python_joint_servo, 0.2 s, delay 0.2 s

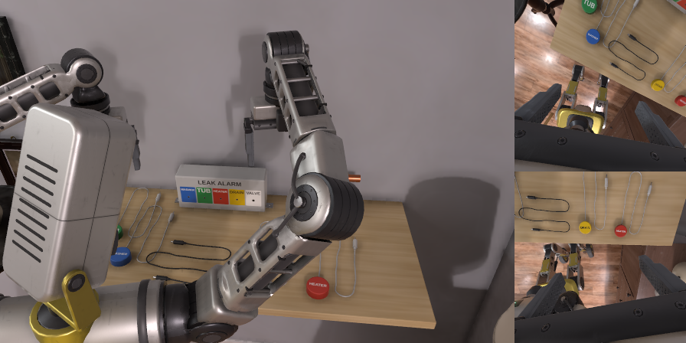R joints 15 144 10 84 145 -115 5, 261 -386 1267, 0 0 -100, 0 -100 0, 110. L joints 147 1 -103 65 147 -105 65, 341 -34 1231, 0 0 -100, 0 -100 0, 110. Torso joints 346. Base. Camera -425 -246 1698, 82 -11 -56, -14 -99 -2
right.servo_j([0.263, 2.509, 0.166, 1.471, 2.529, -2.011, 0.082])
right.gripper.move(0.110)
left.servo_j([2.572, 0.020, -1.794, 1.133, 2.560, -1.838, 1.135])
left.gripper.move(0.110)
torso.move(0.346)
base.move(0.000, 0.000, 0.000)

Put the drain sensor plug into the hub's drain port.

right.servo_j([0.261, 2.510, 0.167, 1.471, 2.530, -2.010, 0.083])
left.servo_j([2.571, 0.025, -1.793, 1.138, 2.559, -1.838, 1.135])
base.move(0.026, -0.001, -0.045)
